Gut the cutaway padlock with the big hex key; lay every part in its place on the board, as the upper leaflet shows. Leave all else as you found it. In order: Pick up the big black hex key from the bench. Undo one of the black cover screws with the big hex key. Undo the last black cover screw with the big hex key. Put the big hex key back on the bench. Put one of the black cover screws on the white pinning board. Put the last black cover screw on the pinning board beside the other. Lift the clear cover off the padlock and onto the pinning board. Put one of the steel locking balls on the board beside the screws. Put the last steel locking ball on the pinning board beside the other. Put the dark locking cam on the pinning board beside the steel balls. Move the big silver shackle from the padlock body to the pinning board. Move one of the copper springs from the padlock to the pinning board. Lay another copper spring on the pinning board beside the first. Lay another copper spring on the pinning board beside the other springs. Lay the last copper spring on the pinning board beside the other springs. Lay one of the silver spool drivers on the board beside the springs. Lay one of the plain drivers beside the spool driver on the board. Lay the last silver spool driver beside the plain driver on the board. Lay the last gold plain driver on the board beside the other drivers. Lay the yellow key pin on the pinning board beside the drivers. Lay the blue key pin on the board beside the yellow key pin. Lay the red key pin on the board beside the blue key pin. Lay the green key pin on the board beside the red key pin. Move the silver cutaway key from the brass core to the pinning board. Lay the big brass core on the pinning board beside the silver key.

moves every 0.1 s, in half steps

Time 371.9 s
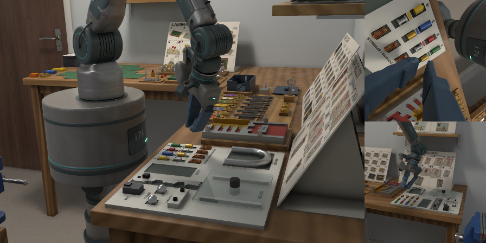C516 R504585528482591536463460584014e472455552

R560500591506544501500
R560498592506544500500
R560498591509544498500
R560498591509544498500
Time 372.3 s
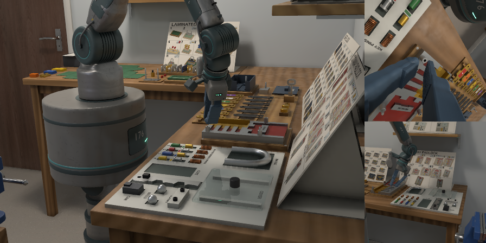C516 R518585547494590544492456589014e476453559

R561498591506542499500
R562498591506542498500
R559502587508542498500
R547516568506536497500
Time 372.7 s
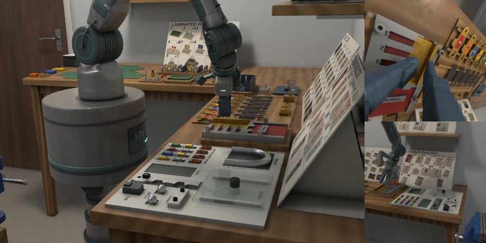C516 R531586566509588547520452586014e479451567

R532528546504526497500
R515522525503514497500
hold
hold
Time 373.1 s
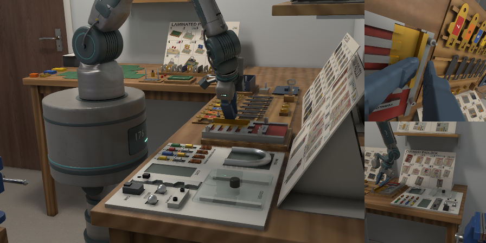C516 R536590572515587547529451582014e482453568

R498498501
R501500502
R501510502
R499520503
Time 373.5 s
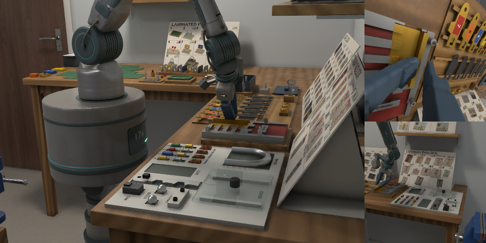C516 R536591572515587547529450582014e482453568

R499524503
R499522503
R496514501
R496502501
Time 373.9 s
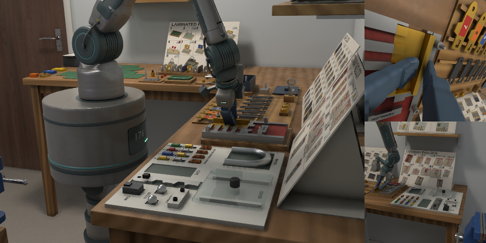C516 R536595572516587547529450582014e485456566

R499502503500500500500
hold
R499502503500500500486
hold
hold
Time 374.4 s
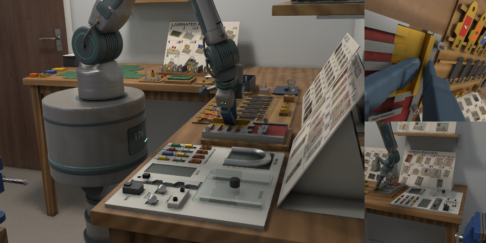C516 R536595572516586548529450581009e485456566

hold
hold
hold
R499500503496500501500
R500496500492500503500
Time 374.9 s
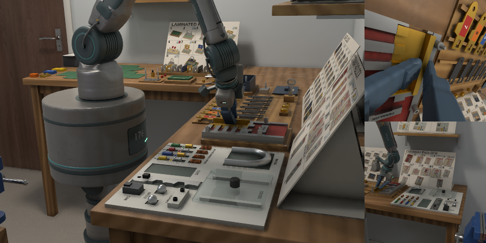C516 R536595572515587546529451582009e485456566

R500492500492500503500
R498486501494500502500
R498484501
R499484503
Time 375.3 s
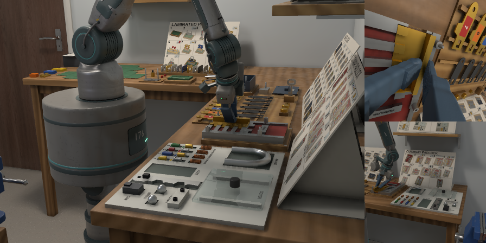C516 R536594572514589543530454584009e484454568

R499484503506500498500
R499484503511500496500
R500486500519500493500
R500488500523500492500
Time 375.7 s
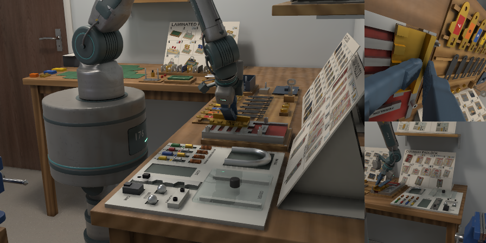C516 R536592572517583553529445578008e483455565

R498490501518498492500
R499492504511498494500
R499498504508498497500
R499502503508500497500
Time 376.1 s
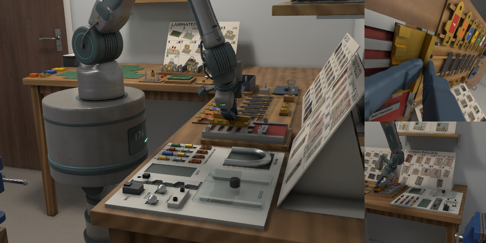C516 R536592572520578560526437573006e484457561

hold
hold
hold
hold
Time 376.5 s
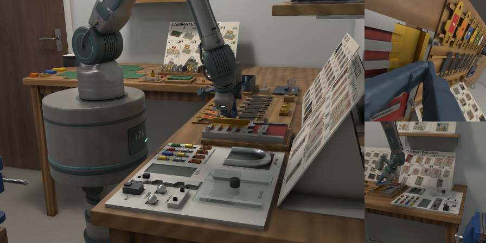C516 R536592572521576561526436572000e485458560

R496490499480460503514
R492480496460420506512
R495478495455404500500
R494484494462400496500
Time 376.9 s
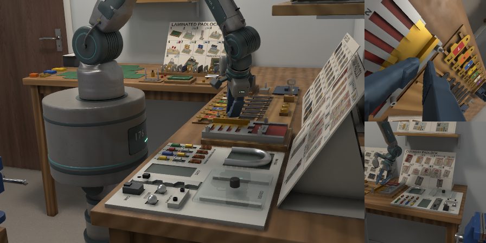C516 R535589571491590542479457588012e487456569

R493488495473398492500
R495492496486396493500
R496496495492394493500
R497498495494394492500
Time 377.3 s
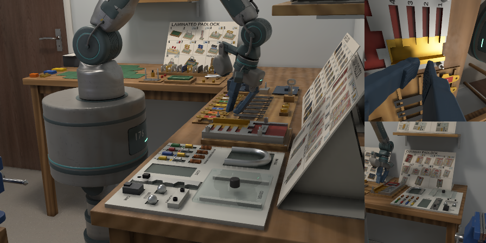C516 R534588570473595517419468549012e490455578

R495498496496394491500
R496498497496394491500
R499498496498396490500
R500498496502396492500
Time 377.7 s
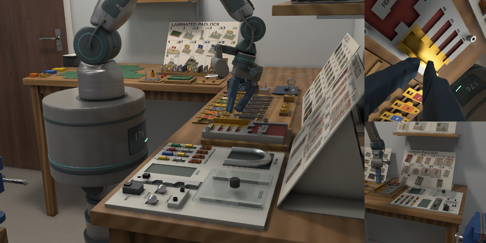C516 R534588569476597494406475475012e489453586

R499500496503394492500
R499504497504394495500
R498510496502396497500
R499516496501404499500
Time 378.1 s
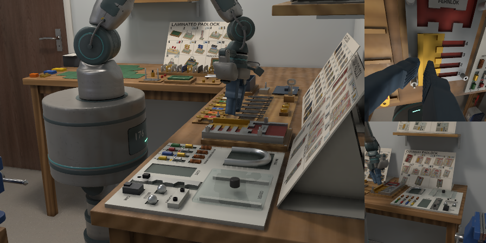C516 R534590568489598482452479415012e485450589

R496510498500440500500
R497502499499478498500
hold
R496496499500502500500
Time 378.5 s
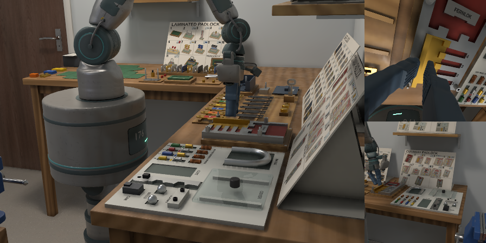C516 R534591568492598481469479407012e485449590

hold
R498498501
R498500501
R497506499
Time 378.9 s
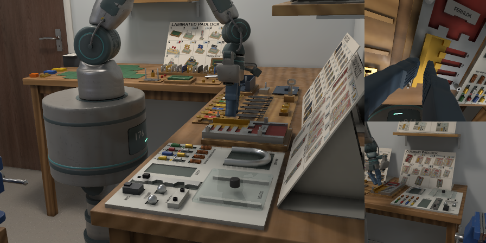C516 R534591568492598481468479408012e485449590

R497512499
R499516498
R499516498
R499514498
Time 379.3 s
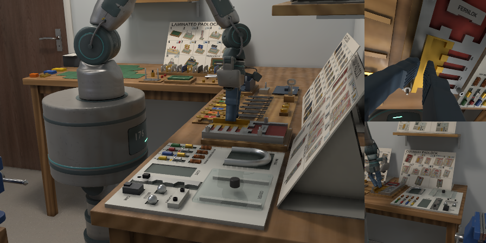C516 R534595568492598481468479408012e487451589

R497514499
hold
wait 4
R497498499
hold
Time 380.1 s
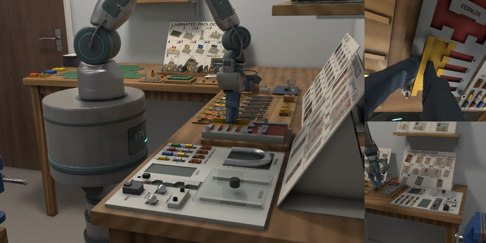C516 R534596568492598481468479408012e489452589

hold
R497502499
R497504499
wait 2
R497502497498502501489
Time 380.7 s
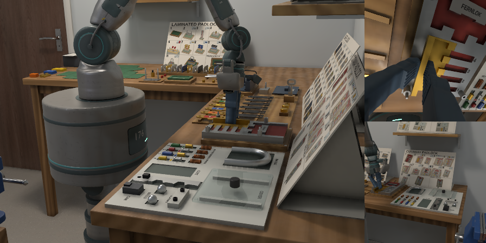C516 R534596568492598481468479408012e489452589

hold
hold
R496502495
R496502495500500500500
hold
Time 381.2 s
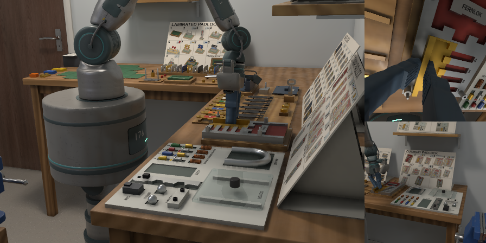C516 R534597568492598481468479408010e489452589

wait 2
R497496497
R497490499
R497484499
R498478501
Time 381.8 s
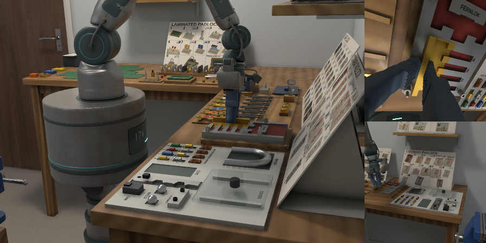C516 R534595568492598480468479408009e488452589

R498476501
R498474501
R497486499
hold
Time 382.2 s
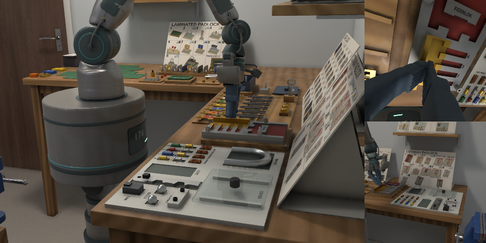C516 R534592568492598480467479408000e485450590

hold
R498498501
R498498501500500500514
R498498501500500500512
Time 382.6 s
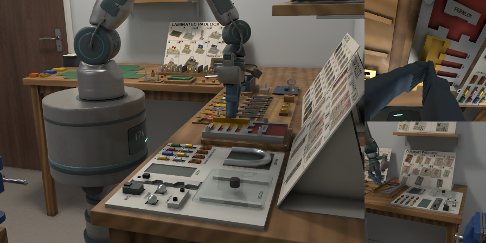C516 R534592568492598480468479408004e486450590

hold
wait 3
R497500499
R497506499
R498512501
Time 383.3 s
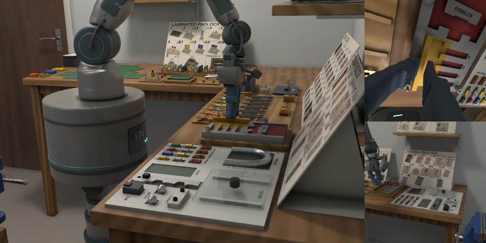C516 R534593568492598480468479408012e486450590

R498514501
R496514501
R496514501
R498512501
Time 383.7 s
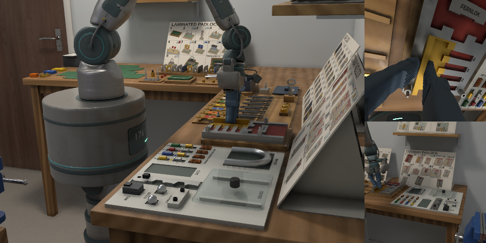C516 R534596568492598480468479408012e489452589

hold
hold
R497504499500500500489
hold
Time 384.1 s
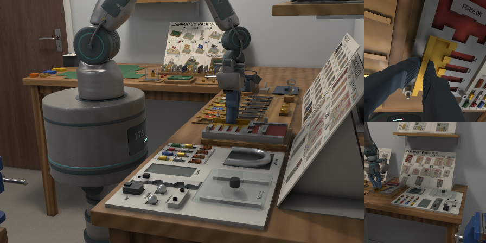C516 R534596568492598481468479408012e489452589

hold
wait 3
R498500501
hold
R499498503
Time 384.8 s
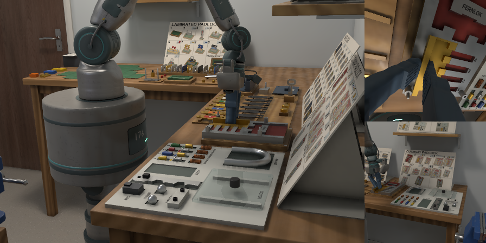C516 R534596568492598480468479408010e489452590

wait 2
R499496503
R498494501
R498492501
R498490501
R498488501
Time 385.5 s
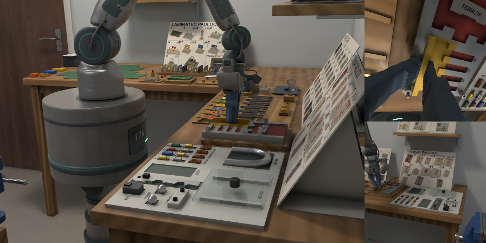C516 R534596568492598481468479408010e488452590

R499488503
R499490503
hold
hold
R499490503
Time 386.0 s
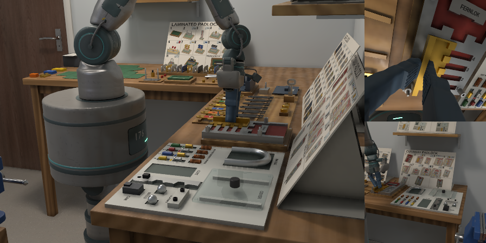C516 R534595568492598480468479408010e488452590

R499486503
R499484503
R499486503
R501486502
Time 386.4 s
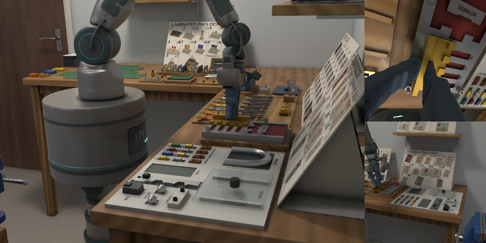C516 R534593568492598480468479408010e487451590

R501486502
R499488503
hold
hold
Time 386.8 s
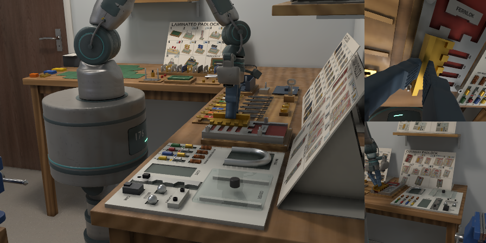C516 R534592568492598480468479408009e486450590

R498488501
R497484499
R495484491
R492488482
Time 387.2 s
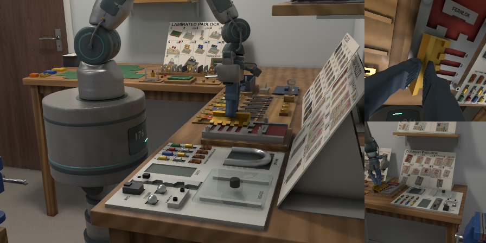C516 R534590567492598480468479408009e484449590

R490492476
R490494476
R488498472
R487504467
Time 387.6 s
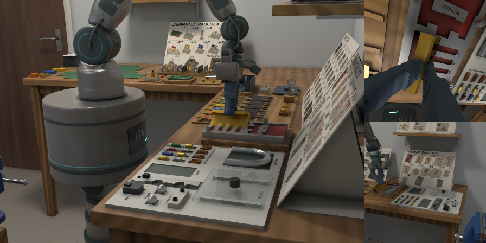C516 R533588563493598481468480408006e482448588

R483510463
R484518465
R489524479
R496526493
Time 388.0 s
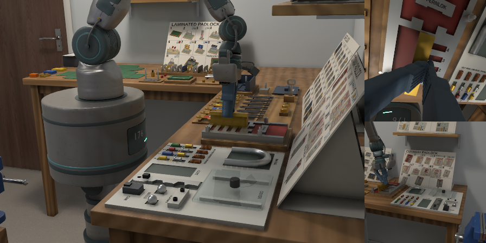C516 R530588557493598481468479408000e481448585

R500498506500500500500
hold
hold
R496498501
hold
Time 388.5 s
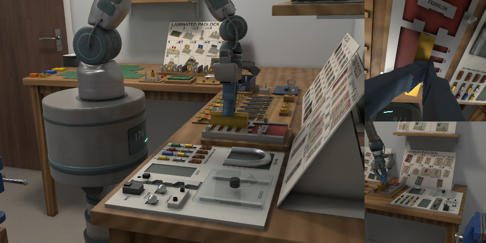C516 R531588558493598481468480408000e481448585

hold
R496500499
R495500498
R495500498
R496500495
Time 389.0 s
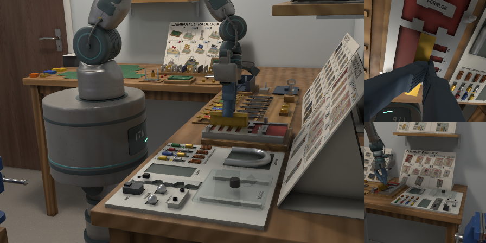C516 R531588557493598481468480408000e481448585

R496500495
R496500495
R497500497
R497500497
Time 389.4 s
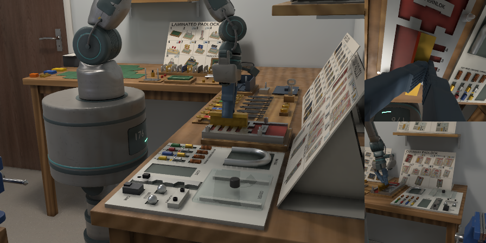C516 R530588556493598481468480408000e481448584

hold
hold
hold
R497490499
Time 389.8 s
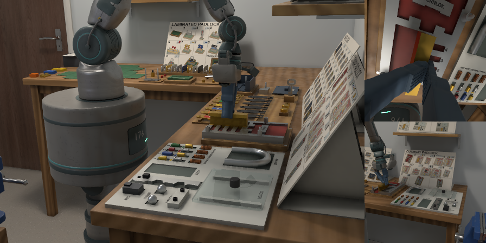C516 R530588556493598481468480408000e481448584

R496478499498500501500
R496464499
R496456501
R498470501
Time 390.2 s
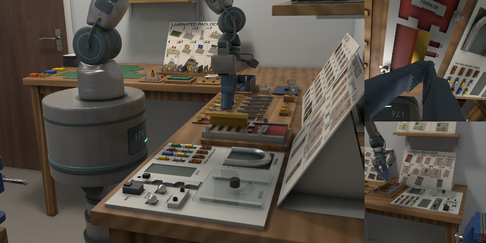C516 R530581556493598480468479408000e476445586

hold
hold
hold
R497496503502544499535
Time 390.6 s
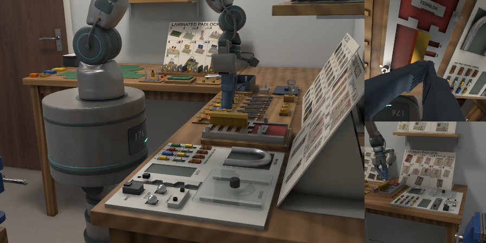C516 R530581556492598481464479409000e475444586

R498496507503588497500
R502496508503602496500
R499496508502602496500
R499496510503604497500
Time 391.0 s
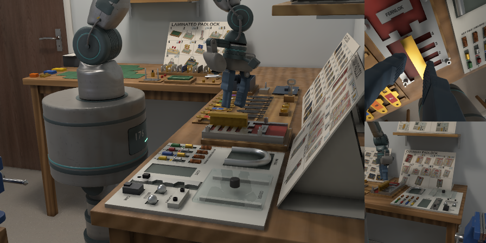C516 R530580557484598492410482460035e478446583

R501496510503604495500
R501498509500602494500
R501498510499602496500
R503498510498604494500
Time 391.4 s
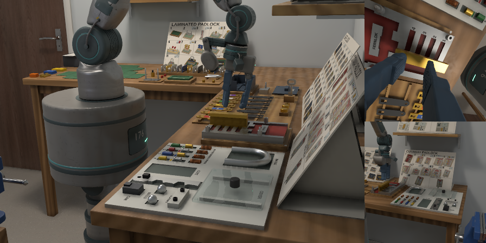C516 R531580559486599504408486536035e478447581

R505500509495602491500
R502500508496602491500
R502500509494602492500
R502502507491602495500
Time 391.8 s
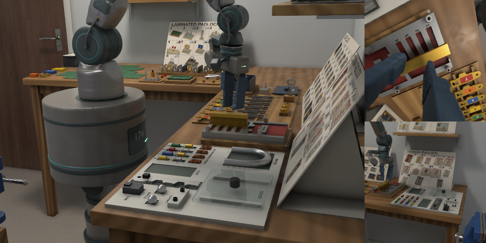C516 R532581561497600506459493591035e475445581

R502502508490602497500
R499502508492604499500
R499502508492596501500
R498500504494560500500
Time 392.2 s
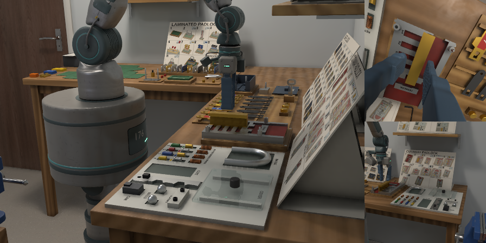C516 R532582562499600500530500595035e474444583

hold
R498498501
hold
R498500501
R498510501
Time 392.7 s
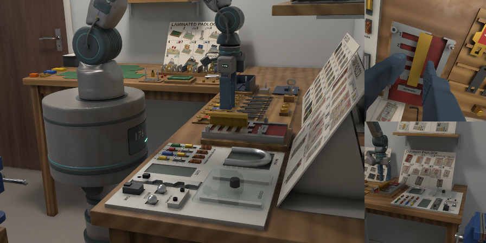C516 R532582562499600500533501594035e474444583

R498522501
R497528499
R497526499
R497524499
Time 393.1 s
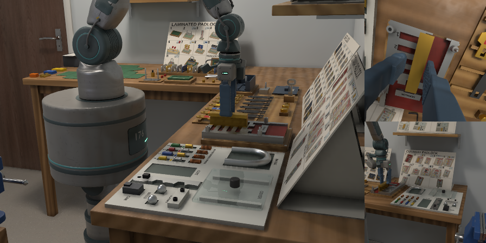C516 R532588562499600500533501594035e478447582

R497522499
R498512501
R498502501
hold
hold
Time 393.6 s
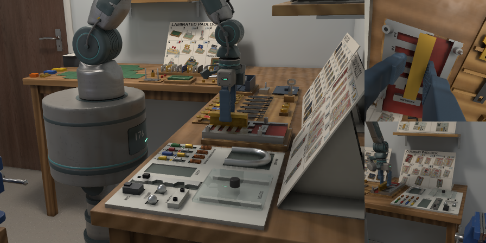C516 R532591562499600500533501594035e480448581

R498498501500500500465
hold
hold
hold
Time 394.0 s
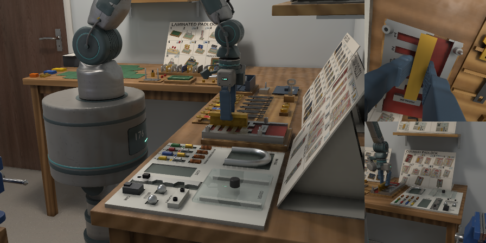C516 R532591562499600500533501594023e481448581

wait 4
R498490501
R499484503
R499478503
R499476503
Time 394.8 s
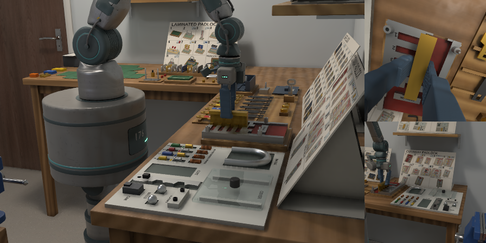C516 R532589562499600500533501594023e479447582

R498466501
R498460501
R498456501
R498458501
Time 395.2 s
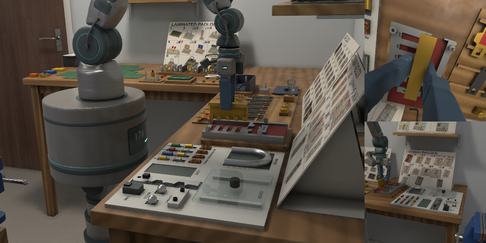C516 R532582562499600500533500594023e474444583

R498472501
hold
hold
hold
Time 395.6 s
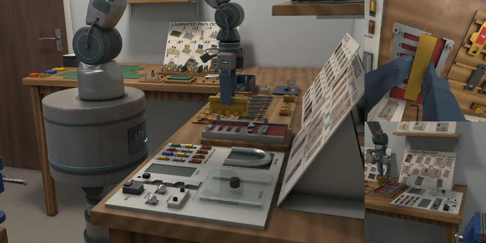C516 R532579562499600500533500594023e472443584

hold
R476494466496500501500
R453496429491500503500
R442496414488500502500
